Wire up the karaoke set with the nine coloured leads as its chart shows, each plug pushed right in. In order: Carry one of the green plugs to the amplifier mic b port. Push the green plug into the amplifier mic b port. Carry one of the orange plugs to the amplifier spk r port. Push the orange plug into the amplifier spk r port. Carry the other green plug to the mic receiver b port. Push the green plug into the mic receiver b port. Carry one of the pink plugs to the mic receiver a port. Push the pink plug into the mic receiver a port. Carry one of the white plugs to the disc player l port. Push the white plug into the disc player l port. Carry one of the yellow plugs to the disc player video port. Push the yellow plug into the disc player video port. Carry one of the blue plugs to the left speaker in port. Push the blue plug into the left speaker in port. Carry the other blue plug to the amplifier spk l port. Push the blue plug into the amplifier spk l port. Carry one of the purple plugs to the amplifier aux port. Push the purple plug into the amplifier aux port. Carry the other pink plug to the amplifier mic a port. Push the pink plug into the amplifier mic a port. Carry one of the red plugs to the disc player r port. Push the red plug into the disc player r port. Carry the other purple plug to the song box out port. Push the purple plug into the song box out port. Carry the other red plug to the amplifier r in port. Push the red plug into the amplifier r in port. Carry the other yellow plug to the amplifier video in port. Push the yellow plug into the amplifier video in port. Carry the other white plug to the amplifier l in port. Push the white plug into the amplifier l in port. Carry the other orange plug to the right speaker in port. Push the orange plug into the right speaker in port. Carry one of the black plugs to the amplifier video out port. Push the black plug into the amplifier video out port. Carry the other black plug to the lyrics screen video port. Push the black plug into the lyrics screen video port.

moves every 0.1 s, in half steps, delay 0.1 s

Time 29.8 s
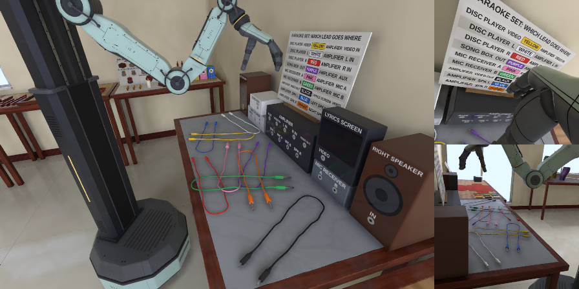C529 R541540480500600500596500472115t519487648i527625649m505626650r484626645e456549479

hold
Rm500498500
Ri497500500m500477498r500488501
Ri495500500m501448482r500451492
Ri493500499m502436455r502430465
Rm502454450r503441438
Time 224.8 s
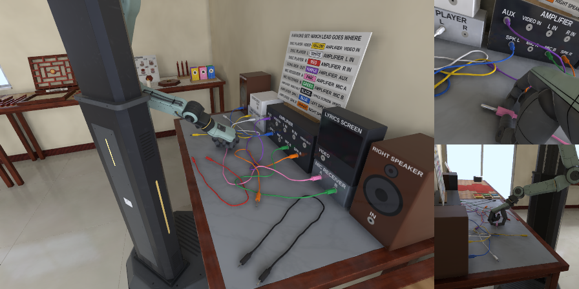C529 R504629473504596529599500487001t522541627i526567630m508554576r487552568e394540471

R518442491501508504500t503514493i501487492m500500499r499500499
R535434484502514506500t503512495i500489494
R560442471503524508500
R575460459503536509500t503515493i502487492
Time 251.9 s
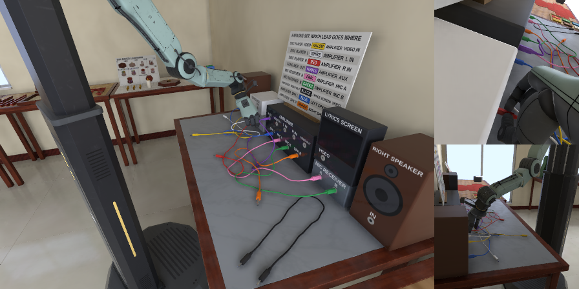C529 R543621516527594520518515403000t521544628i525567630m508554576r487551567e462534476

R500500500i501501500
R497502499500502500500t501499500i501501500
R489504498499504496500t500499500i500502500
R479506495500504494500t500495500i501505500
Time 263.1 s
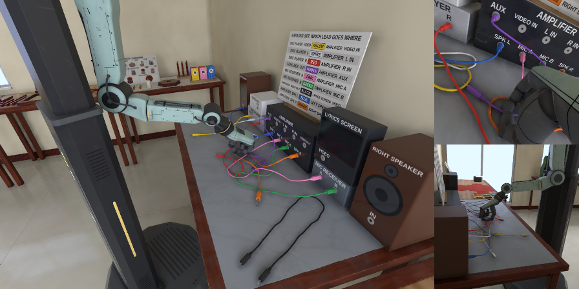C529 R520629457499598520600500506000t522548628i525561630m509554575r487552567e408549435

hold
Rt502506497i502494495m500500502r500500502
Rt501497501i500504499m500497504r500498506
Rt501488503i498516500m499501509r500499508
Rt500484502i497519501m499499511r500498510
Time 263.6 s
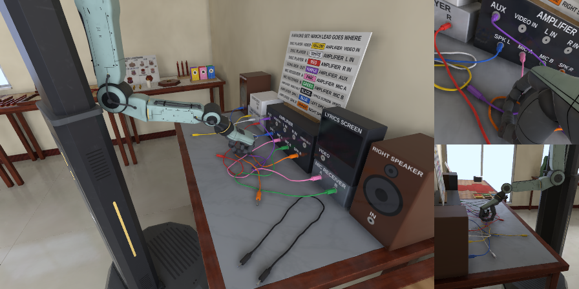C529 R520629457499598519600500506000t522548627i527562630m509553577r487551569e408549435

Rt501484501i497517500m500500510r500498508
Rt500487500i498507500
Rm500500502
Ri500499500
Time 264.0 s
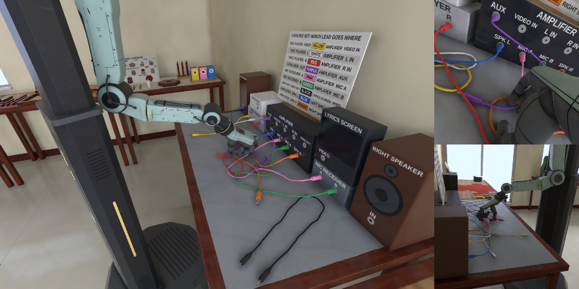C529 R520629457499598519600500506019t523529629i523582630m508552589r487548580e408549435

Rt500502499i501497499r500500499
Rt500510497i501493497m500500497r500500497
Rt501515496i502489495m500500496r500500496
Rt501513497i502490497r500500496
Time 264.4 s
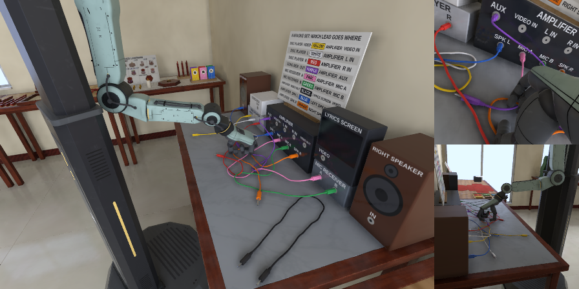C529 R520629457499598519600500506012t523533627i524577628m508552588r487548578e408549435

R500492500t500496502i499506503m500500503r500500502
R500476500m500500503
R500466500t499491503
R500462500m500500501
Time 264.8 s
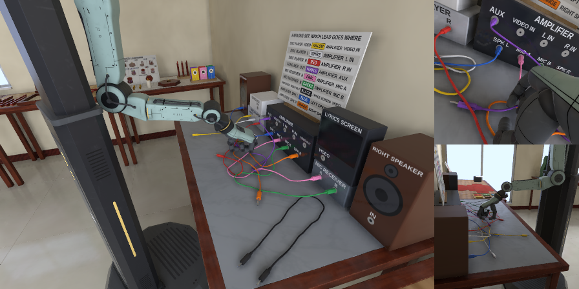C529 R520626457499598519600500506011t523535627i524578630m508552589r487548578e407549435

R501462502
R501464502
R500472500
hold
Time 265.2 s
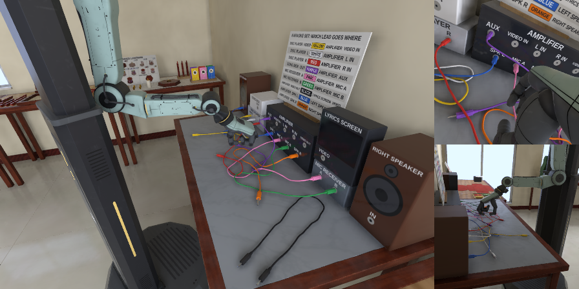C529 R520617458499598519600500506016t522532629i523581630m508552589r487548579e406549435

R500498500
hold
hold
R499496503497488499500t500503500i500497500
R498490505496476499500t500505500i500495500
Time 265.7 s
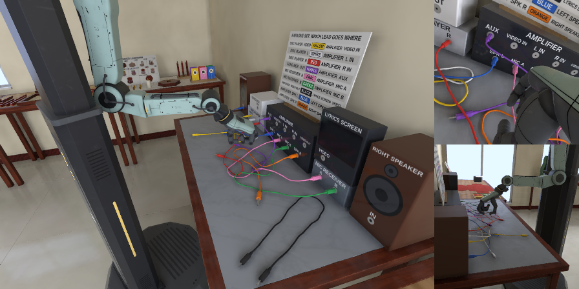C529 R520616458499598519600500507016t522532629i523581630m508552589r487548579e406549435

R498484505496464499500
R496482508495456498500i501495500
R494484508493450498500
R494484508493446498500t500501500i500498500
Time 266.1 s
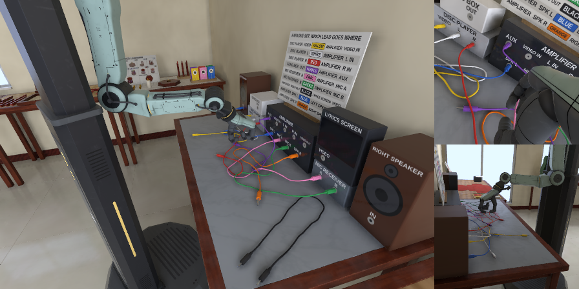C529 R519613459496599514593499536008t522537629i524575631m508552589r487548579e409550436

R495488510493446498500t500502500
R495492510494446496500t500499500i500499500
R494494508494446496500t500503498i501495498m500500498r500501498
R494496508494446496500t500501500i500499500m500501500r500500501
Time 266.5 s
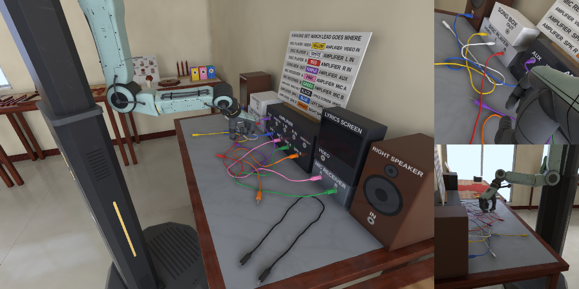C529 R518611460495600507574499567006t522538629i524574631m508552589r487548579e416550437

R493498511496444495500t500502499i500498499r500501500
R493498511498444494500t500500501i500503501r500500501
R493498509498446494500i500502501m500500501
R493500509498446494500
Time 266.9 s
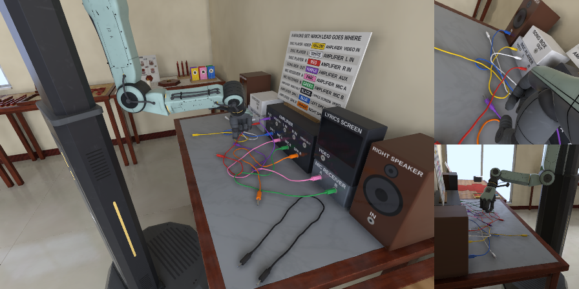C529 R516610463499600501534500594004t522539628i524572630m508553589r487549579e425551436

R493500511498446494500
R493500509497446492500
R491502510500446494500
R491502510502446493500
